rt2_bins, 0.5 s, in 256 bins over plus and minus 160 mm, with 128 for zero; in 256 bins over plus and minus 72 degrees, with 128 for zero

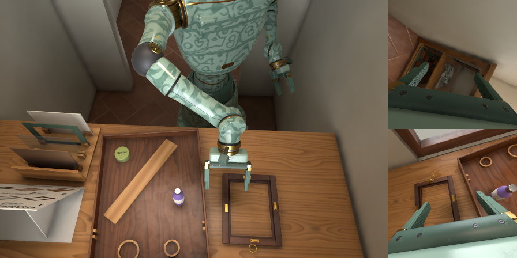R 681 -274 950, 57 -26 -78, -43 -90 -2, 110. L 295 265 704, 82 2 -57, 57 2 82, 110. Base. Camera 916 -476 1800, -47 19 -86, 39 92 -1

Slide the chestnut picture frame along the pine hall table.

0 164 126 85 128 128 128 126 128 128 128 128 128 128 0 128 128 128
